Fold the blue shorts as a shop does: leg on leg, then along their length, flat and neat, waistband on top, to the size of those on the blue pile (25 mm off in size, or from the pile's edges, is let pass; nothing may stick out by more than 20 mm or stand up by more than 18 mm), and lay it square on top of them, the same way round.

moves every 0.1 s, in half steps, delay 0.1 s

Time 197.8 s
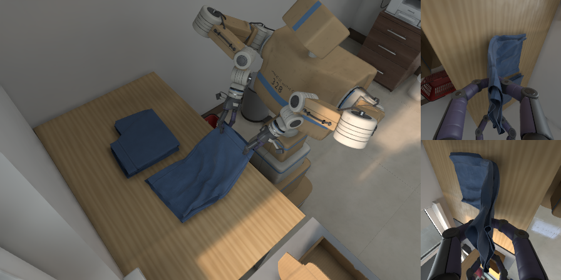C554 R526739439479582447566552554000t500484644i500500640e506659507 L547739412444582490433448446001t500514643i500496640e611659379

R472418478 L472420478
R472418478499500503500 L472420478
R472422478497500503500 L474422477499500503500
R476426480 L475424479497500503500
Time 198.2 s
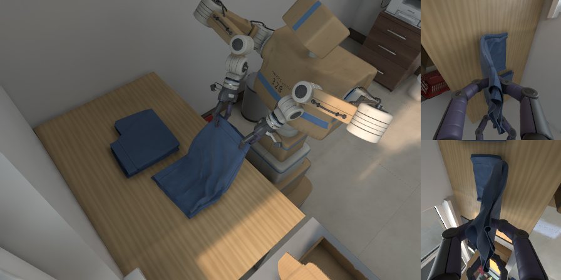C554 R519723433478582447566553554000t500484644i500500640e507653514 L541722407443582490434448446001t500514643i500496640e618652379

R476426480 L476426480
R476426480497502503500e520474506 L476428480
R476426480 L475426479497500503500
R475424479497500503500 L475424479
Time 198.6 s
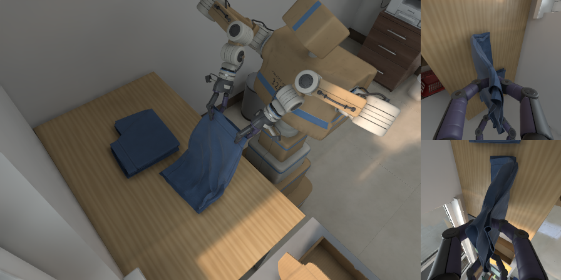C554 R514707429477581446565554553000t500484644i500500640e510648516 L535707402443581489434447447001t500514643i500496640e621647382

R475426479 L476424480497500503500
R474428481499500503500 L476426480
R474424481497500503500 L475426479497498503500e493476536
R476426480 L476428480e488476541
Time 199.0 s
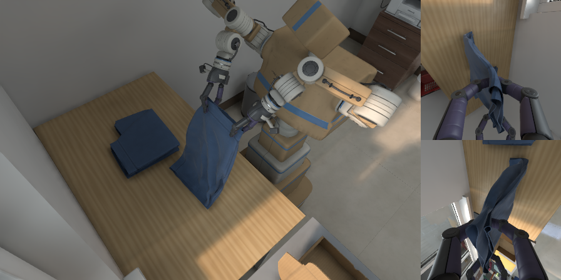C554 R507692424476580445564555553000t500484644i500500640e515643516 L529692397441580488435445448001t500514643i500496640e621643387

R476426480497502503500 L476426482497500503500e483480543
R476426482 L476428480e477484546
R485442487 L483444486
R490458492 L490456492
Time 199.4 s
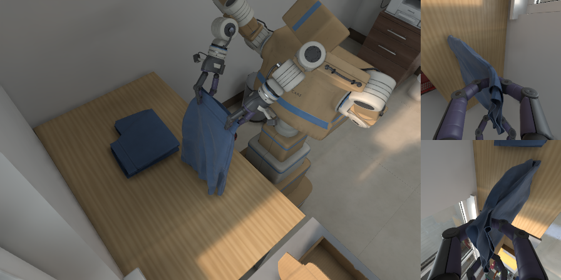C554 R502677419475579444564557552000t500484644i500500640e523639511 L524677393440579487436443448001t500514644i500496640e618638396

R494468496499500503500 L496466495
R497470497 L497470497
R499478498 L499482498
hold
